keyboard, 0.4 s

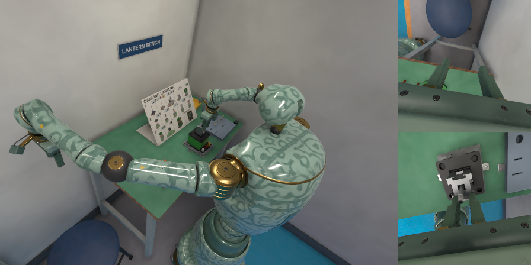R 193 753 870, -1 100 2, 57 -1 82, 18. L -398 668 467, 0 100 0, -82 0 58, 54. Base. Camera 923, 14 67 73, 98 -20 0

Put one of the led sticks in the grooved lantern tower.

R> f2 z15
